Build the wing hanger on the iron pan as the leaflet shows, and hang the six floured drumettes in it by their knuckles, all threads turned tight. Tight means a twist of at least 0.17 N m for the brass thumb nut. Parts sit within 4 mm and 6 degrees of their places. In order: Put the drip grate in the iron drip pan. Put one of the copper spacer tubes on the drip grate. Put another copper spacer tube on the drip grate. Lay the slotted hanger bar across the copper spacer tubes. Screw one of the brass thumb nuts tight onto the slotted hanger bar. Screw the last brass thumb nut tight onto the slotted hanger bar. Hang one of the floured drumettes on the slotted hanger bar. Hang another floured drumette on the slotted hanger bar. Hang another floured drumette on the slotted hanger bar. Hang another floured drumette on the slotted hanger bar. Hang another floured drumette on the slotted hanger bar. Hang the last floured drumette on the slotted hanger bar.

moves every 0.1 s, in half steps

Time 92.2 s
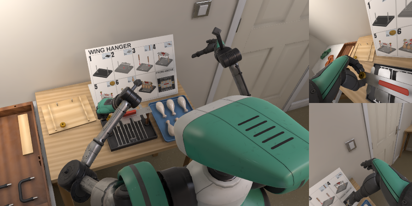C549 R569705510440564549563500577096t515488623i521606624m504606625r487607622l472604602e622735422 L474758454501600501591500459020t515471625i524437626m506436625r490460566l479461559e457729369

L498500499498552504500t501489496i499504498m500505497r500500497l500500497
L498500499499596502500t501487496i499505498m500506498l501500497
L497500496500616500500i500505499m500506498r500500497e428470423
L496498498500620500500r500500497l501499498
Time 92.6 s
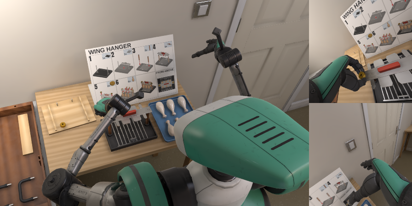C549 R569705510440564549563500577096t515488623i521606624m504606625r487607622l472604602e622735421 L474758453500600500549500413017t517469624i524438625m507437625r490460562l479461556e448725360

L498498499500622500500t499488497l500500498
L498500499500620500500t498488497r500500497l500500498
L498500499500616500500r500500497l500500498e475462484
L497498501501612498500
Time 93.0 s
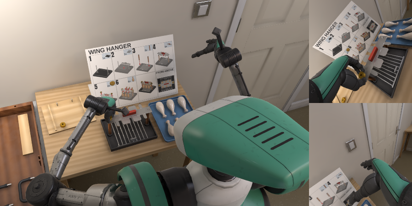C549 R569705510440564549563500577096t515488623i521606624m504606625r487607622l472604602e622735421 L474758453499600499471499404016t516469624i524438625m507437625r491460559l479460554e440718351

L499498502501612498500r500499498l500499498
L499500502501612498500
L500500500500614500500
L500500500498618499500i499505498r499499499l500499499
